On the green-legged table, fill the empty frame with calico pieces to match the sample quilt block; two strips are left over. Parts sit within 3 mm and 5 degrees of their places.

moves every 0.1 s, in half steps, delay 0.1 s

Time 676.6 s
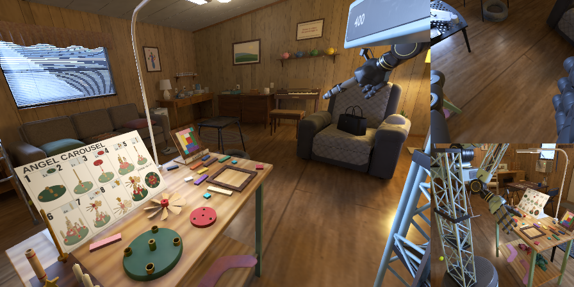C519 R640527468489560580598495517152t500408676i530590678m500590678r470590678e597385441

hold
B501500496
B502500486
B504500471
R502500499 B506500457
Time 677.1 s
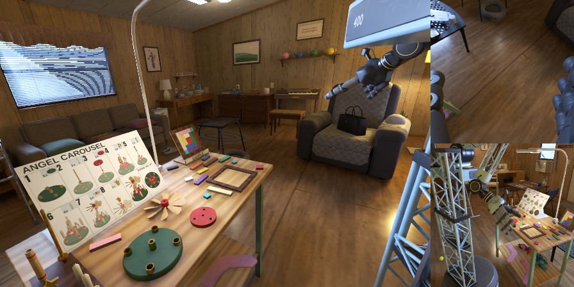C519 R643527467491560580599495514152t500408676i530590678m500590678r470590678e598385441

B508500445
R501500499 B509499436
B510499430
R503500500 B510499429
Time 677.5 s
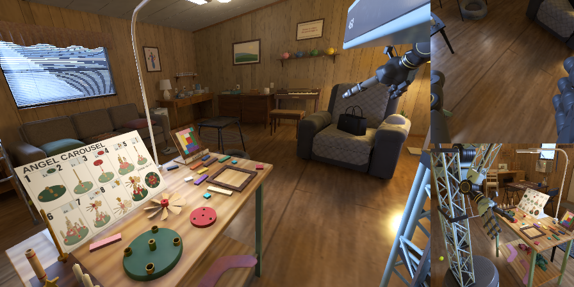C519 R663527460504560580600495498152t500408676i530590678m500590678r470590678e612386441

B510499430
B509499433
B508499440
B507500451
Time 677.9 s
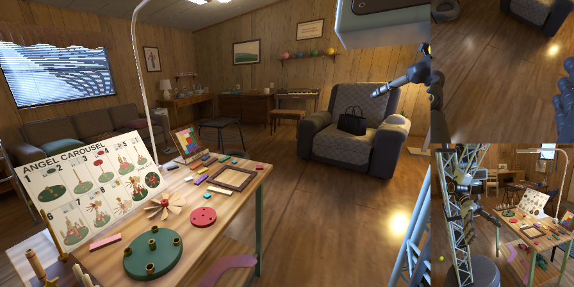C519 R684527447520560578598496478152t500408676i530590678m500590678r470590678e631386439

B506500464
R497500501 B503500477
hold
R497500501
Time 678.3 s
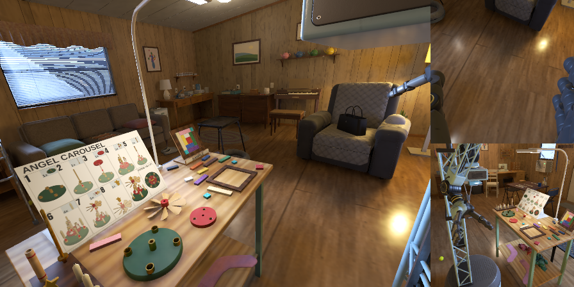C519 R693527440527560576595496469152t500408676i530590678m500590678r470590678e642386436

hold
hold
hold
hold
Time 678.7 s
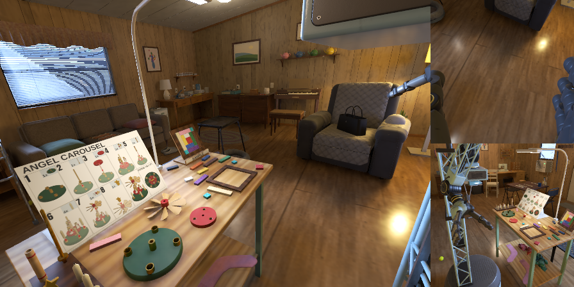C519 R693527440527560576595495469152t500408676i530590678m500590678r470590678e642386435

Ri500501500r500501500
Ri500508497r500508497
Ri500517491r500517491
Ri500528483r500528483
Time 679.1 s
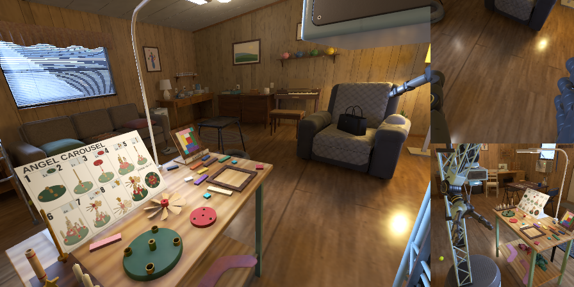C519 R693527440527560576595495469152t500408676i530595677m500590678r470595677e642386435

hold
Ri500515489r500515489
Ri500508493r500508493
hold
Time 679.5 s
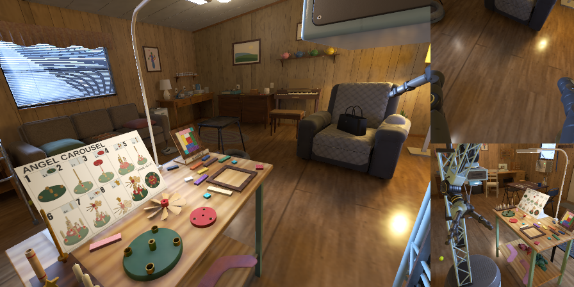C519 R693527440527560576595495469152t500407676i530621660m500590678r470621660e642386435

hold
R485498520495498496500t500503500m500498500
R468496545488496493500t500506500m500494500
R449494572484496487500t500508500m500491500e425444503
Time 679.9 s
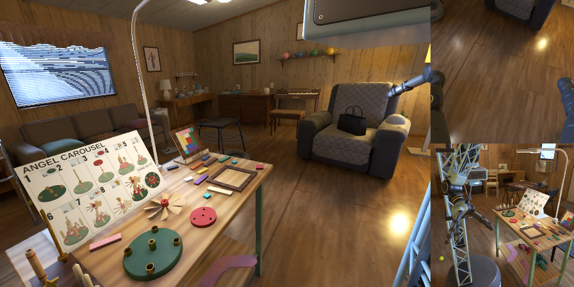C519 R691527442527561575595493470152t500409676i530625657m500589678r470625657e640385436

R437492584481494483500t500510500m500490500e432424481
R431488588481492483500t500510499m500490499e442418467
R424484590481490483500t500509499m500490499e441430471
R414482588485490485500t500507500m500490500e422448489
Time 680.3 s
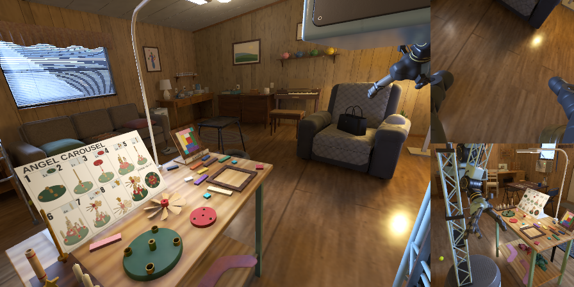C519 R679526459531567568595479477130t500421676i530625657m500575678r470625657e626372434

R410480582488488486500t500506500m500490500
R406478571492488488500t500507500m500490500
R404474564494488489500t500507500m500489500
R402474559497486492500t500508499m500489500
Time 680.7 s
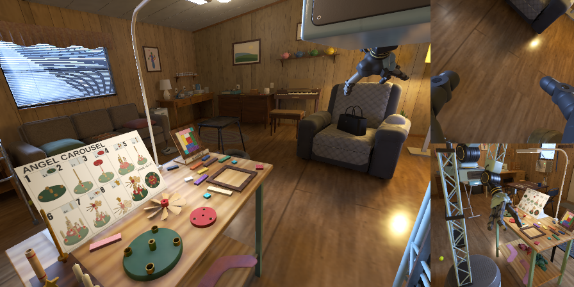C519 R660522475532569565594469487110t500429676i530625657m500562678r470625657e608364434

R399472556499484497500t500508499m500489500
R398472549500482500500t500508500m500489500
R395472545500480500500t500509500m500489494e439474479
R393476540500478500500t500509500m500488489e441478480
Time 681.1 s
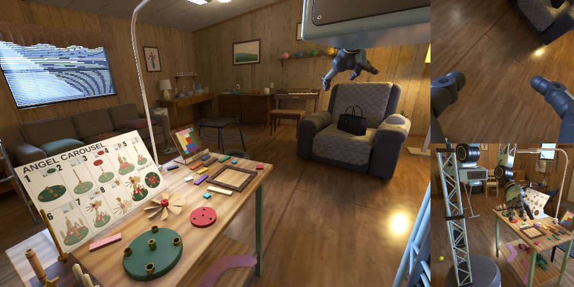C519 R639516486526569568594466498087t500438676i530625657m500549678r470625657e592358431

R391476537500478500500t500510500m500489485
R392476531500478500500t500509500m500490488
R390474526502478501500t500510496m500496493
R388474520501478503500t500510490m500497497
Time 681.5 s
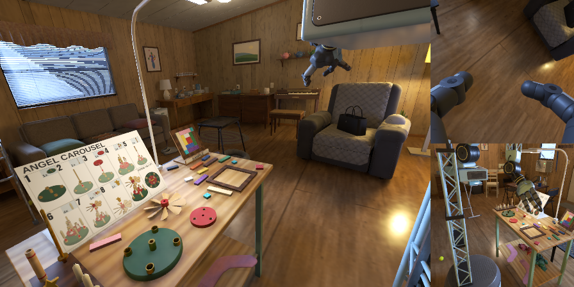C519 R616511494516569571593466513061t500449676i530625657m500533661r470625657e580353426

R386472518500480504500t500511486m500498499
R387470516500482506500t500510486m500498500
R388468514501482509500t500509491m500499500
R389468512502484512500t500504502i500497502m500492498r500497502
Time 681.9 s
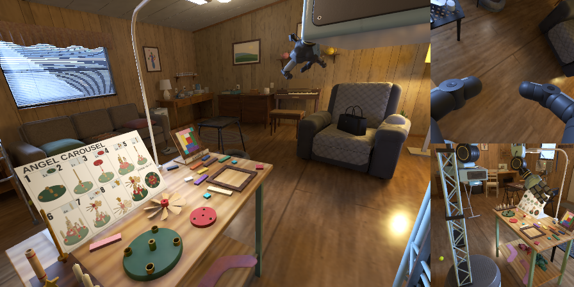C519 R593505498504569572592468525044t500463660i530625657m500531660r470625657e573348419

R391466513502484512500t500495504i500500501m500499500r500500501
R389468512500484511500t500498499
R387466512500486511500t500502496m500503501e482482471
R388468510500486511500t500501498m500499500e477484473
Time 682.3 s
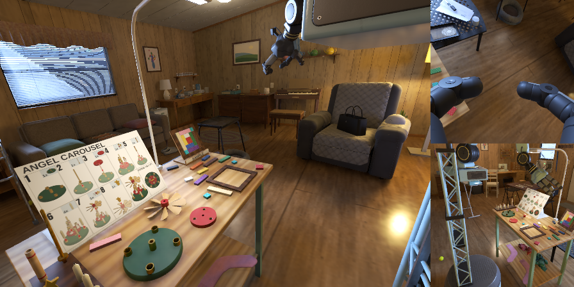C519 R569498500491568572590475535042t500463660i530624657m500529660r470624657e569343412

R390466510501488509500t500507498i500495504m500488495r500495504e475486472
R397470509501490507500t500499499i500501500m500501500r500501500
R402474507500492504500t500502499
R420482506501492503500
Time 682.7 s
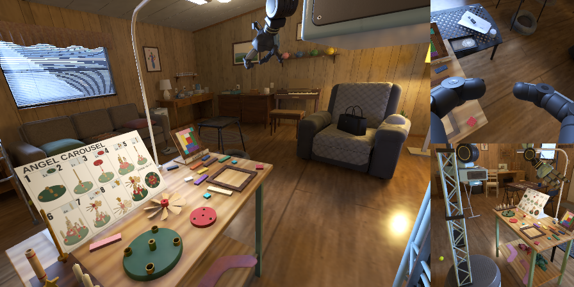C519 R547492503482567572589480541035t500467658i530623658m500526658r470623658e564340407

R440490503t500501500m500503501
R469496502
R489498500499498502500
hold
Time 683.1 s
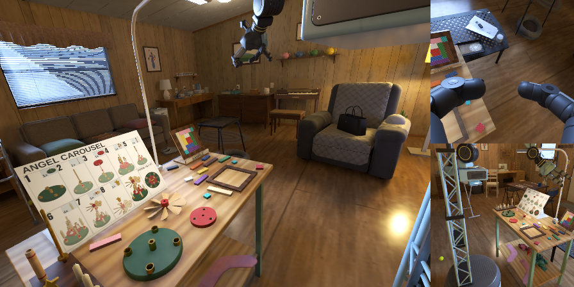C519 R536490503479567571588480544039t500467658i530625657m500530660r470625657e559339404

hold
hold
hold
R500502500
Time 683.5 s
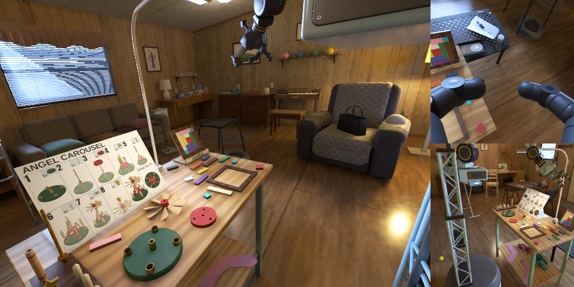C519 R536490503479567571588481544039t500467658i530625657m500530660r470625657e560339405

R502506501e496508500
R500514500e496514498
R498522499e498522499
R500526500e500528500
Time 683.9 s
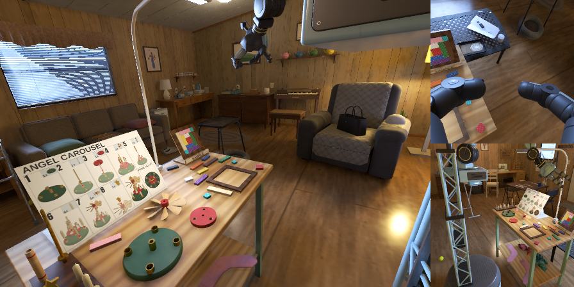C519 R536492503478567571588481544039t500467658i530625657m500530660r470625657e559341405

R502534501e501534498
R500540500e501542498
R500548500e499546502
R500552500e497550507
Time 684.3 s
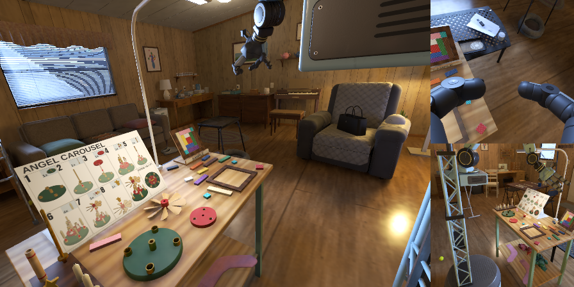C519 R536500503479567571588481544039t500467658i530625657m500530660r470625657e559348405

R500552500e497550507
R500548500e498548504
R500544500e500544500
R501542498e500544500
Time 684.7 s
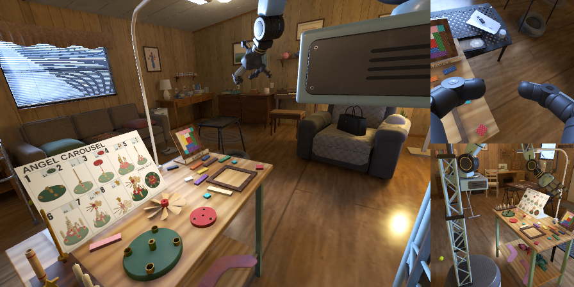C519 R536510503479567571588481544039t500467658i530625657m500530660r470625657e559358406

R500542500e500542500
R500542500e500542500
R500542500e500544500
R500544500e500544500
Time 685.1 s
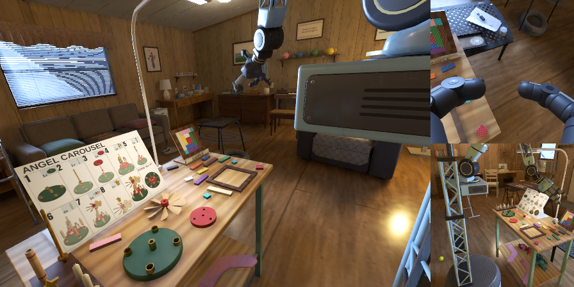C519 R536519503479567571588481544039t500467658i530625657m500530660r470625657e559367406

R500544500e500544500
R500544500e500544500
R500542500e500544500
R501542498e501542498
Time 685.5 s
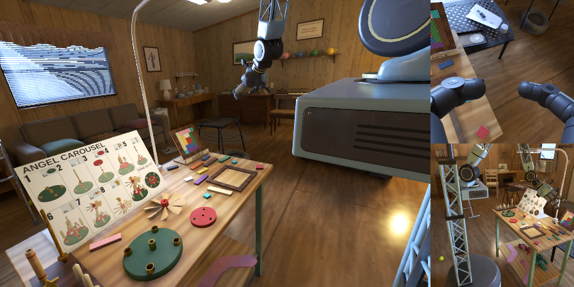C519 R536529503479567571588481544039t500467658i530625657m500530660r470625657e559376406

R500540500e501542498
R500544500e499544502
R500544500e499544502
R500544500e500544500
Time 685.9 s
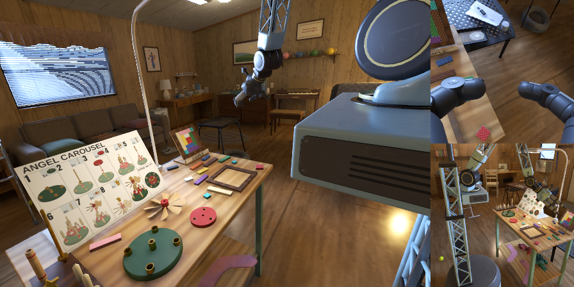C519 R536537503479567571588481544039t500467658i530625657m500530660r470625657e559385406

R500540500e502542496
R501542498e500544500
R500542500e500542500
R500542500e500542500
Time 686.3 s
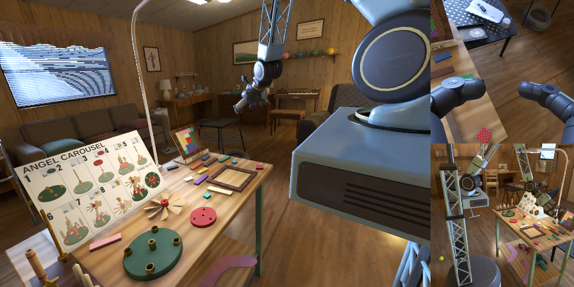C519 R536546503479567571588481544039t500467658i530625657m500530660r470625657e559394406

R500544500e500544500
R501546498e499546502
R500542500e501544498
R500540500e501542498
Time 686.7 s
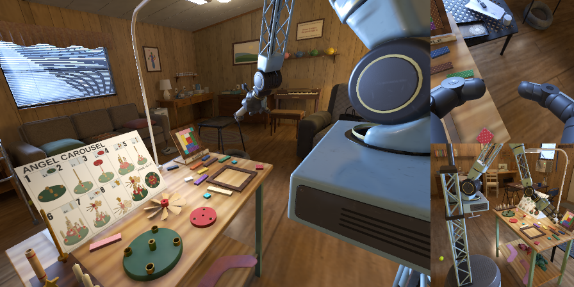C519 R536556503479567571588481544039t500467658i530625657m500530660r470625657e559403406

R500540500e500542500
R500542500e499542502
R500542500e500542500
R500542500e500542500
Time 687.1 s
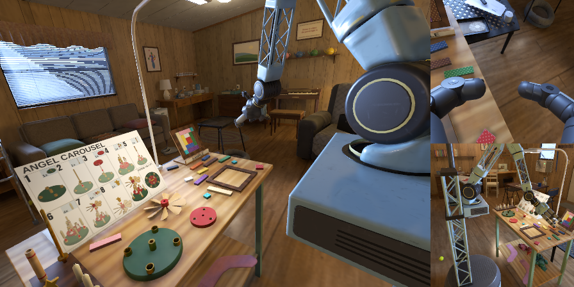C519 R536564503479567571588481544039t500467658i530625657m500530660r470625657e559412406

R500542500e500542500
R500542500e500542500
R500542500e501542498
R500542500e501544498
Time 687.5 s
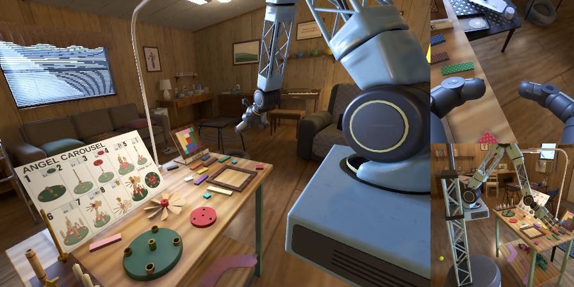C519 R536573503479567571588481544039t500467658i530625657m500530660r470625657e559420406

R500540500e502542496
R500536500e503538493
R501528498e504534491
R500522500e502524494
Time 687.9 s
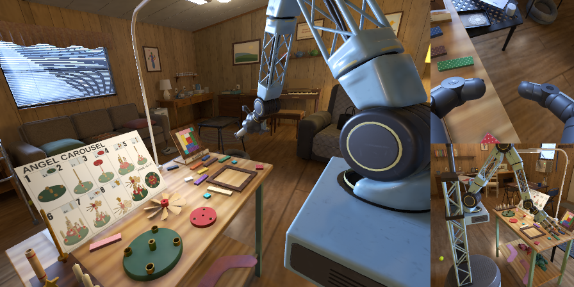C519 R536581503479567571588481544039t500467658i530625657m500530660r470625657e559429405

R500514500e501514498
Re499506502
hold
hold
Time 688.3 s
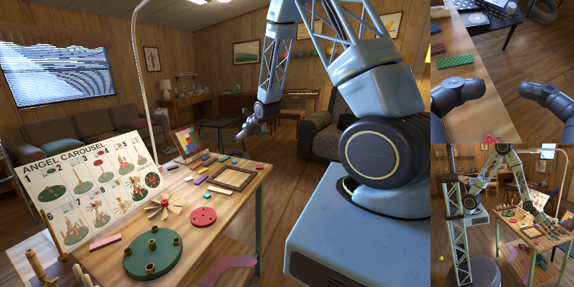C519 R536583503479567571588481544039t500467658i530625657m500530660r470625657e559433404

hold
hold
R493502501492498494500
R486504503483496489500
R476508505473492482500
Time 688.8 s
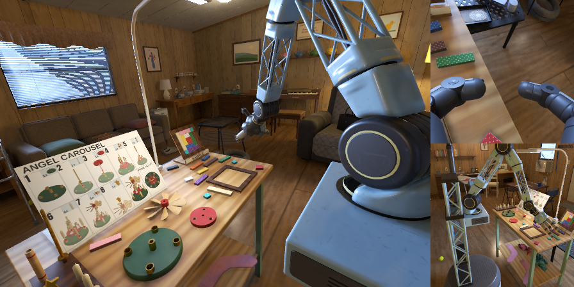C519 R536584504480570568587481546039t500467658i530625657m500530660r470625657e559432404

R470518505465488479500
R460530503460486477500
R455542499457488478500
R451550497455492479500
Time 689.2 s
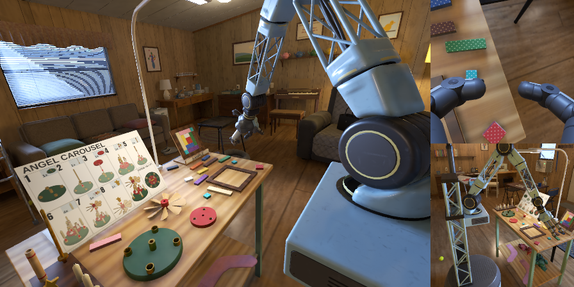C519 R529589504486587547580481557039t500467658i530625657m500530660r470625657e558433406

R455558499454494481500
R461558499456496482500
R468556500459496483500
R475546498467496486500
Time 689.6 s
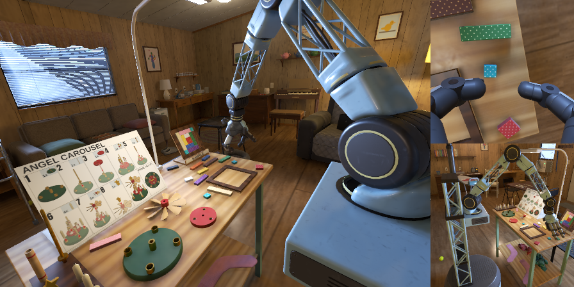C519 R520600503498598518575490565039t500467658i530625657m500530660r470625657e553444418

R483540499476498490500
R492522499487500495500
R496508498
hold
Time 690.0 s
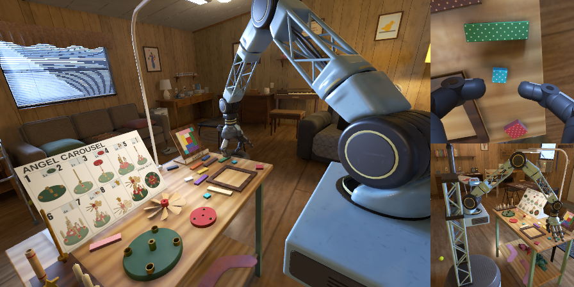C519 R517607503504600503574496567039t500467658i530625657m500530660r470625657e549455428

hold
R503522497502502501500t500503500m500499500
R509540493502506501500t500506500m500495500
R510548491500506500500
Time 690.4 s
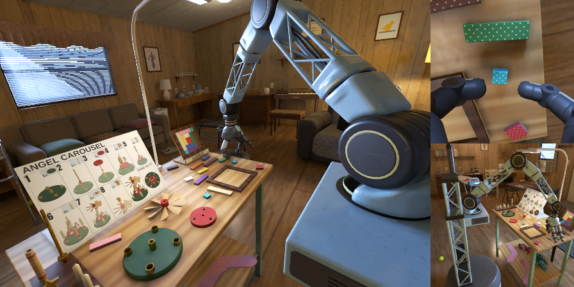C519 R518610502503600503575495566038t500469658i530625657m500530660r470625657e549455428

R507540494500504500500t500504500m500495500
R503528497t500503500m500495500
R503518499m500495500
R502508501t500503500m500495500
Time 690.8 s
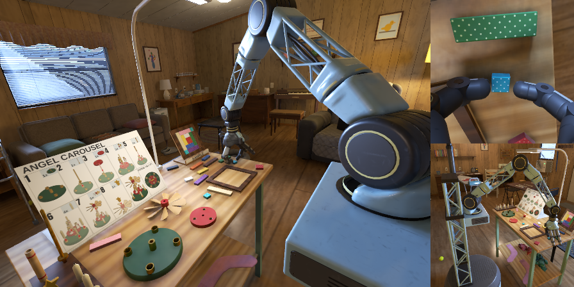C519 R519617501503600503577495564026t500473658i530625657m500523660r470625657e547459431

R500504500t500503500m500495500
Rt500504500m500495500
R500502500t500504500m500495500
Rt500500499i500499501m500499499r500499501
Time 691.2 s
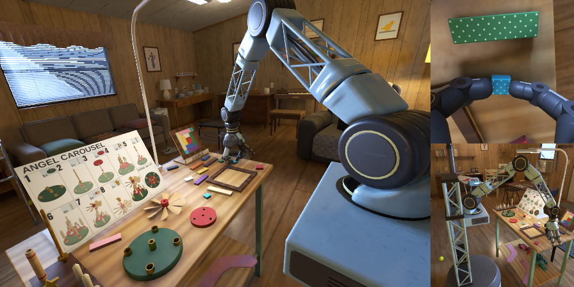C519 R519618501503600503577495564018t500476659i530625657m500518660r470625657e546460431

Rt500501498i500494505m500497498r500494505
Ri500493506r500493506
R501496498t500503499i500492506m500496499r500493506
R500480496502500501500i500492506r500492506
R500458489507496503500i500492506r500492506
